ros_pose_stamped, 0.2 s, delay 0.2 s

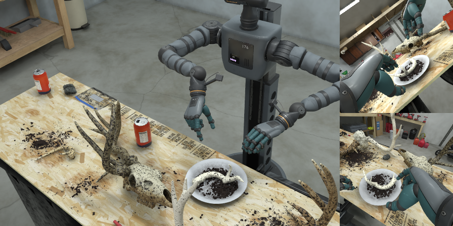R 538 117 991, 4 46 -89, 99 9 9, 49, tips 15 3 124, 15 90 125, 6 44 74, -10 40 66, -21 39 59. L 466 271 932, 55 -21 -81, -76 28 -59, 61, tips 15 -9 125, 21 -85 126, 4 -85 126, -13 -86 122, -28 -85 110. Camera 1544 850 2036, -59 -53 -61, -63 78 -7
right_pose: {position: {x: 0.5381, y: 0.1173, z: 0.9911}, orientation: {x: -0.648, y: -0.724, z: -0.189, w: 0.144}}
right_gripper: {position: 0.0493}
right_thumb: {thumb_x: 0.0151, thumb_y: 0.0026, thumb_z: 0.1241}
right_index: {index_x: 0.0151, index_y: 0.0904, index_z: 0.1254}
right_middle: {middle_x: 0.0059, middle_y: 0.0435, middle_z: 0.0741}
right_ring: {ring_x: -0.0102, ring_y: 0.0402, ring_z: 0.0664}
right_little: {little_x: -0.0213, little_y: 0.0389, little_z: 0.0594}
left_pose: {position: {x: 0.4663, y: 0.2709, z: 0.9317}, orientation: {x: -0.545, y: 0.779, z: -0.254, w: 0.175}}
left_gripper: {position: 0.0613}
left_thumb: {thumb_x: 0.0149, thumb_y: -0.0086, thumb_z: 0.1245}
left_index: {index_x: 0.0211, index_y: -0.0849, index_z: 0.1257}
left_middle: {middle_x: 0.0041, middle_y: -0.0850, middle_z: 0.1255}
left_ring: {ring_x: -0.0127, ring_y: -0.0857, ring_z: 0.1216}
left_little: {little_x: -0.0275, little_y: -0.0855, little_z: 0.1098}

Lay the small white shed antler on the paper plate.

right_pose: {position: {x: 0.5197, y: 0.0839, z: 1.0040}, orientation: {x: -0.648, y: -0.724, z: -0.187, w: 0.145}}
right_gripper: {position: 0.0492}
right_thumb: {thumb_x: 0.0151, thumb_y: 0.0028, thumb_z: 0.1241}
right_index: {index_x: 0.0151, index_y: 0.0906, index_z: 0.1254}
right_middle: {middle_x: 0.0059, middle_y: 0.0435, middle_z: 0.0747}
right_ring: {ring_x: -0.0103, ring_y: 0.0403, ring_z: 0.0663}
right_little: {little_x: -0.0210, little_y: 0.0388, little_z: 0.0595}
left_pose: {position: {x: 0.4578, y: 0.2949, z: 0.9800}, orientation: {x: -0.546, y: 0.779, z: -0.254, w: 0.176}}
left_gripper: {position: 0.0620}
left_thumb: {thumb_x: 0.0150, thumb_y: -0.0081, thumb_z: 0.1245}
left_index: {index_x: 0.0211, index_y: -0.0855, index_z: 0.1255}
left_middle: {middle_x: 0.0042, middle_y: -0.0854, middle_z: 0.1255}
left_ring: {ring_x: -0.0126, ring_y: -0.0855, ring_z: 0.1215}
left_little: {little_x: -0.0273, little_y: -0.0887, little_z: 0.1086}
